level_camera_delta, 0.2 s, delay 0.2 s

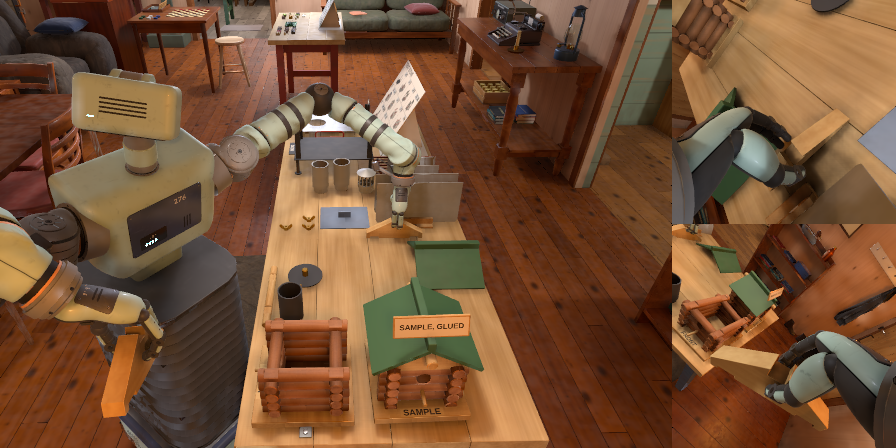R -253 456 376, 0 100 0, 99 0 11, 20, tips 12 22 104, 18 54 105, 3 54 105. L 174 770 1120, -1 92 39, 0 -39 92, 35, tips 12 -16 104, 18 -63 105, 3 -63 105. Base. Camera 836, 0 58 82, 100 0 0

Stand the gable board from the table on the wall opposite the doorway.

R500500500500500500485t501512497i500492498m500495498 L500527500500500500501t500501500i500499500m500500500 B500500500
